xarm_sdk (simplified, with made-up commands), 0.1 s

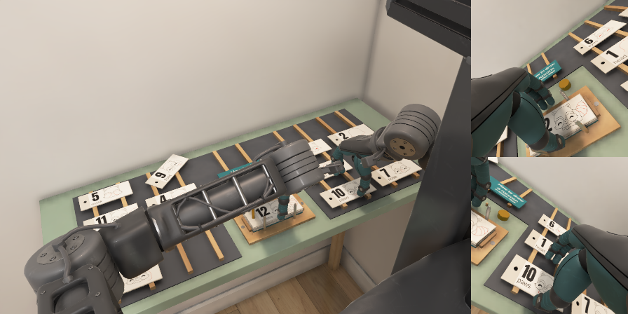R 512 -206 872, 2 1 -100, 99 12 2, 61, tips 15 8 124, 24 84 125, 7 85 125, -10 40 66. L 515 -25 864, 3 -1 -100, -99 -10 -3, 52, tips 15 -11 125, 23 -78 126, 7 -78 126, -10 -40 64. Base. Camera -22 193 1469, 75 -20 -63, -31 -95 -6
right.set_servo_cartesian([511.9, -205.9, 871.8, 178.7, -0.4, 96.6])
right.set_gripper_position(541)
right.move_thumb(15.1, 8.3, 124.3)
right.move_index(23.7, 84.3, 125.2)
right.move_middle(6.7, 84.6, 125.5)
right.move_ring(-9.8, 39.9, 65.5)
left.set_servo_cartesian([514.9, -25.4, 863.9, -178.2, -0.8, -84.2])
left.set_gripper_position(456)
left.move_thumb(14.7, -11.1, 124.6)
left.move_index(23.3, -77.7, 125.9)
left.move_middle(6.7, -77.6, 125.8)
left.move_ring(-9.7, -40.2, 63.6)
base.move(0.0, 0.0, 0.0)

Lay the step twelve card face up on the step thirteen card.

right.set_servo_cartesian([511.9, -205.9, 871.8, 178.7, -0.3, 96.6])
right.move_thumb(15.2, 8.1, 124.4)
right.move_index(24.0, 84.8, 124.8)
right.move_middle(6.6, 84.7, 124.8)
right.move_ring(-9.8, 39.7, 65.1)
left.set_servo_cartesian([519.0, -14.4, 894.9, -178.2, -0.8, -84.2])
left.set_gripper_position(569)
left.move_thumb(14.7, -7.1, 124.6)
left.move_index(23.3, -86.0, 125.9)
left.move_middle(6.7, -85.9, 125.8)
left.move_ring(-9.7, -40.2, 64.6)
